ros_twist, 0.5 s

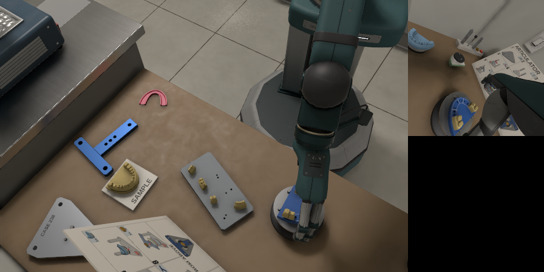R 689 82 103, 2 -10 -99, 97 25 0, 96, tips 14 -34 109, 19 125 111, 4 123 112. Camera 987 71 797, -45 -27 -85, -39 92 -9

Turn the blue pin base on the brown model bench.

twist: {linear: {x: 0.001, y: -0.004, z: -0.027}, angular: {x: 0.00, y: 0.00, z: 0.00}}
gripper: {position: 0.096}
thumb: {thumb_x: 0.000, thumb_y: 0.025, thumb_z: 0.018}
index: {index_x: 0.003, index_y: -0.019, index_z: 0.014}
middle: {middle_x: 0.000, middle_y: -0.017, middle_z: 0.017}
